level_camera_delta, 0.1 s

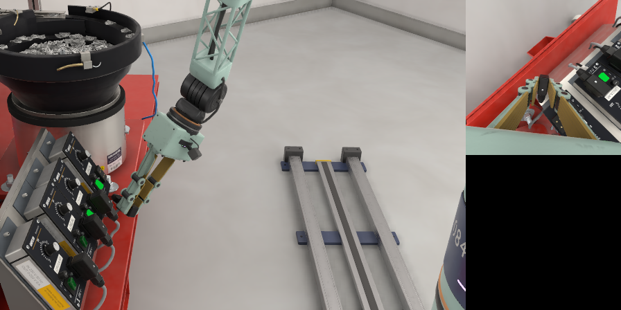R -221 862 1255, -51 82 -25, -52 -53 -66, 25. Base. Camera 1179, 2 49 87, 100 -4 0

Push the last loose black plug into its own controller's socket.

R505495497477513502475 B500500500
